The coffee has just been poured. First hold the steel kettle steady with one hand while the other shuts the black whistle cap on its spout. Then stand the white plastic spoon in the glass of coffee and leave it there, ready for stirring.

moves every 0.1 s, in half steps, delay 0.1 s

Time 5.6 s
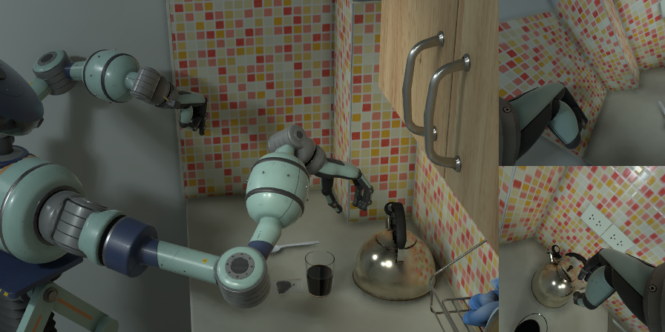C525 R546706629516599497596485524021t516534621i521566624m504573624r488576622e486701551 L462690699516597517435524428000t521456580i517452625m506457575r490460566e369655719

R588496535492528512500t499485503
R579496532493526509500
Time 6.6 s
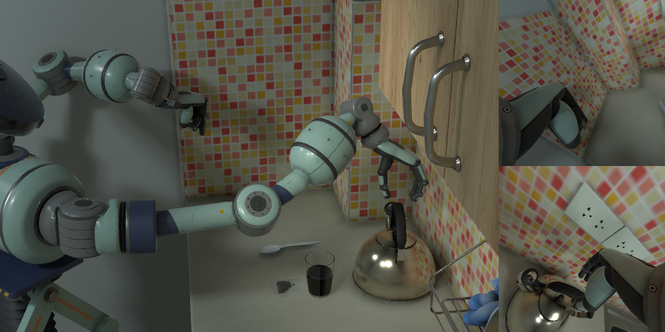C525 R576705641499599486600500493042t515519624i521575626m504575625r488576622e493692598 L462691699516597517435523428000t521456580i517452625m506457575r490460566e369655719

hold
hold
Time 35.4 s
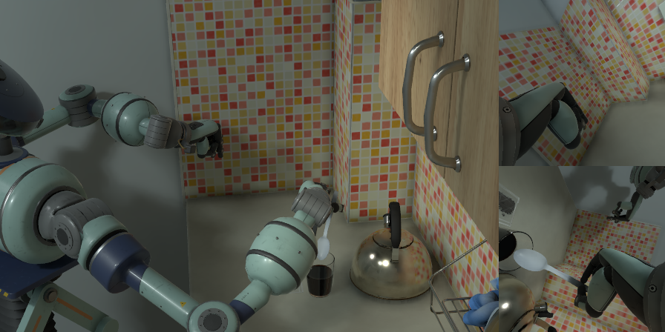C525 R538712640570540559435500576001t517534607i519555608m506544567r490541559e473721536 L473705695530588536444547432000t521456580i517452625m506457575r490460566e382677716

R489554489
R487550488
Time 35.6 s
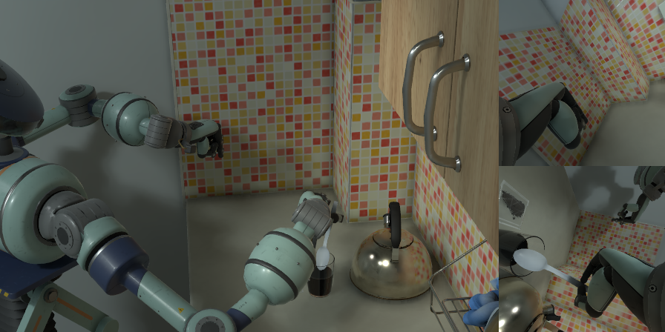C525 R538719640570540559435500576001t517534607i519555608m506544567r490541559e470725536 L473705695530588536444547432000t521456580i517452625m506457575r490460566e382677716

R488542490
R490534491
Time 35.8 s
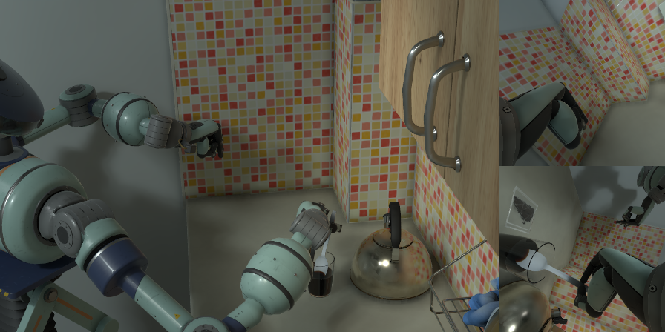C525 R537724639570540559435500576001t517534607i519555608m506544567r490541559e468729536 L473705695530588536444547432000t521456580i517452625m506457575r490460566e382677716

R493526492e505500507
R495520493
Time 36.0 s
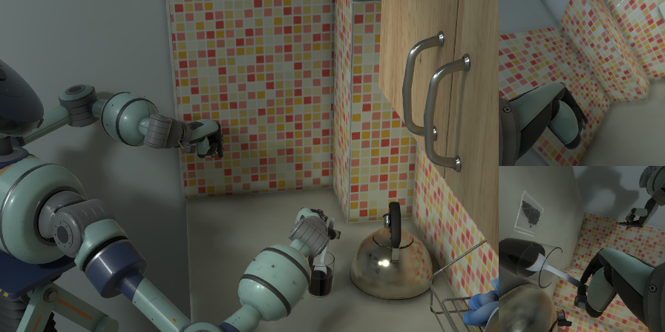C525 R537727638570540559435500576001t517534607i519555608m506544567r490541559e466731535 L473705695530588536444547432000t521456580i517452625m506457575r490460566e382677716

R496510495
hold
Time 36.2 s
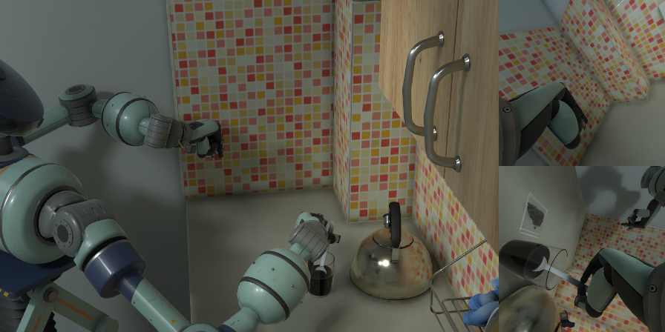C525 R537729638570540559435500576001t517534607i519555608m506544567r490541559e465732535 L473705695530588536444547432000t521456580i517452625m506457575r490460566e382676716

hold
hold
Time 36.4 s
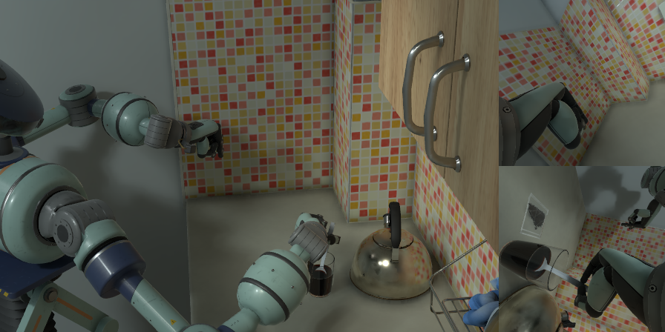C525 R536730638570540559435500576001t517534607i519555608m506544567r490541559e465732535 L473705695530588536444547432000t521456580i517452625m506457575r490460566e382676716

hold
R494498496t501501499r500500501
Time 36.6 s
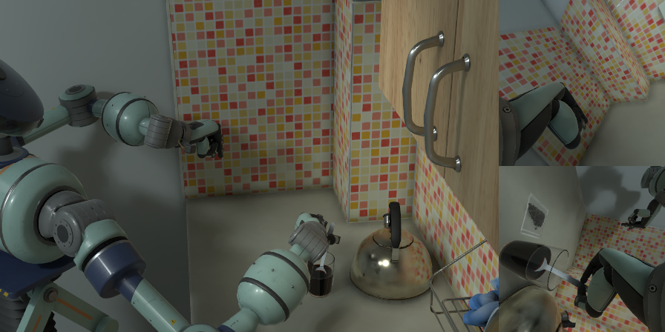C525 R536730638570540559435500576001t517534607i519555608m506544567r490541559e465732535 L473705695530588536444547432000t521456580i517452625m506457575r490460566e382676716

Rt500501500i500499500r500500501
R494498496t500499500i500501500r500500499
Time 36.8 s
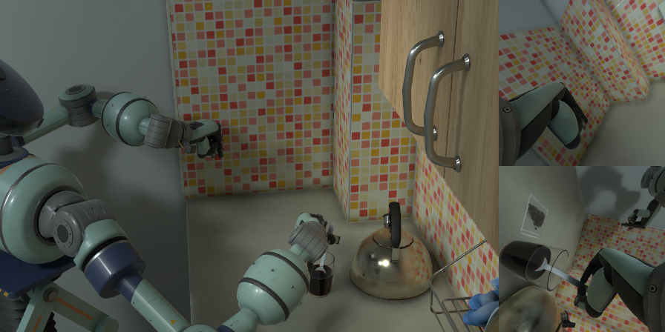C525 R536730638570540559435500576001t518534607i519555608m506544567r490541560e465732535 L473705695530588536444547432000t521456580i517452625m506457575r490460566e382676716

R494496496r500500499
R494498496t500499500i500502500
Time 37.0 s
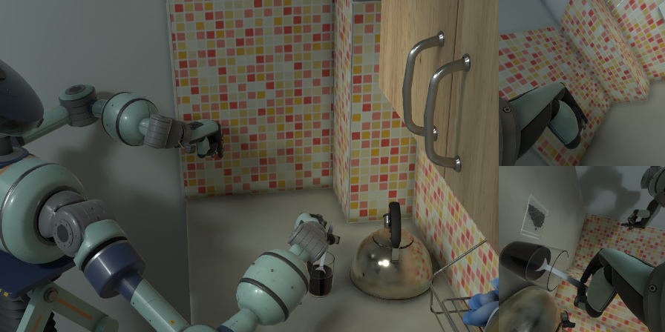C525 R536729638570540559435500576002t517534607i519555608m506544567r490541560e465732535 L473705695530588536444547432000t521456580i517452625m506457575r490460566e382676716

R494498496t500498500i499504500m500500501r500500502
R493496494t500495500i499507500m500500502r500499504
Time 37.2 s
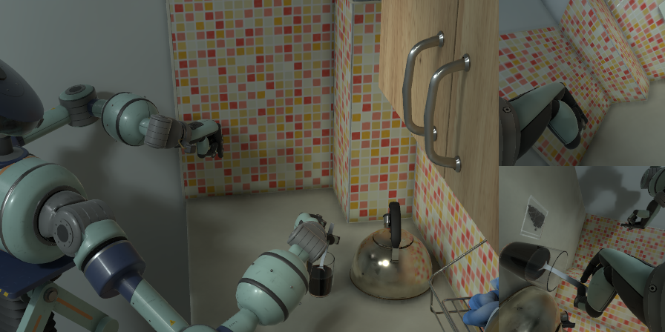C525 R536729637570540559435500576003t517533607i519556608m506544567r490541559e465732535 L473705695530588536444547432000t521456580i517452625m506457575r490460566e382676716

Rt500492500i499510500m500500502r500499505
R494498496t499490501i499511500m500500502r500499504
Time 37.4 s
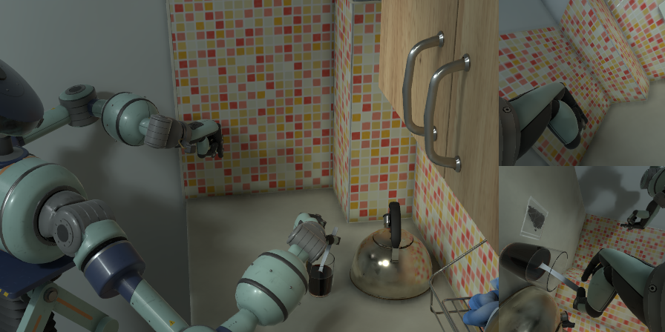C525 R536729637570540559435500576007t518531607i518560608m506544568r490541561e464732534 L473705695530588536444547432000t521456580i517452625m506457575r490460566e382676716

R492496495t499490500i499511499m500499505
R482484486t499491500i499509499
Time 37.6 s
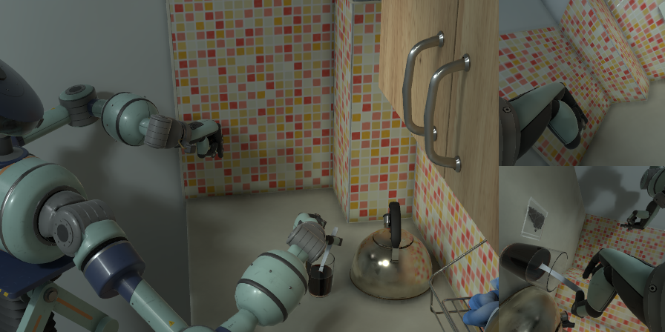C525 R535729637570540559435500576019t517523607i517569608m506544570r490540565e464733534 L473705695530588536444547432000t521456580i517452625m506457575r490460566e382676716

R469470475t499496500r500500501
R459454466
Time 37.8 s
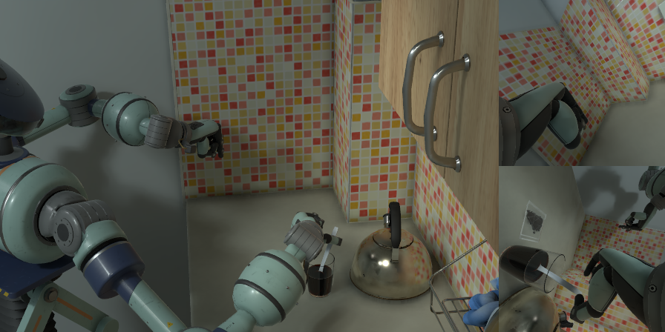C525 R533727635570540559435500576027t516517607i517575607m506543574r490540565e463733533 L473705695530588536444547432000t521456580i517452625m506457575r490460566e382676716

R451442461t500500499
R445432457
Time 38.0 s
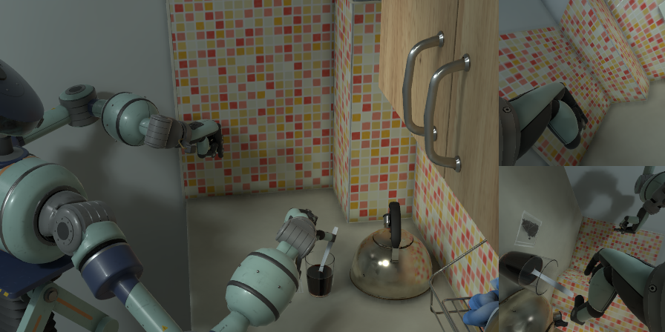C525 R529722631570540559436500576028t516517607i516576607m506543574r490540566e461733531 L473705695530588536444547432000t521456580i517452625m506457575r490460566e382676716

R443428453
R453438460
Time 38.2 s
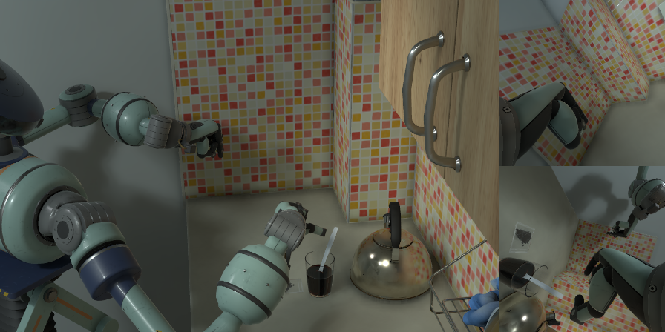C525 R523715626570540559436501577028t516517606i516576607m506543574r490540566e458734530 L473705695530588536444547432000t521456580i517452625m506457575r490460566e382676716

R465456471
R482476486
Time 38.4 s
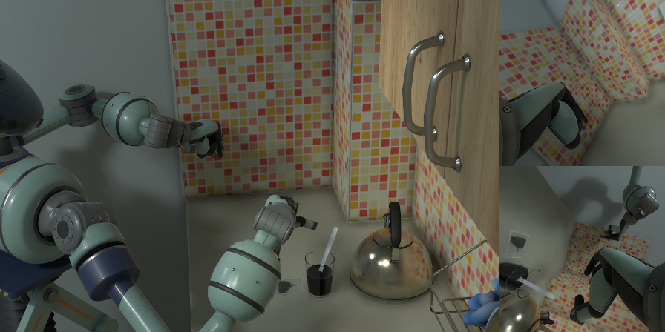C525 R519710623570540559436501577028t516517606i516576607m506543574r490540566e457735528 L473705695530588536444547432000t521456580i517452625m506457575r490460566e382676716

hold
hold
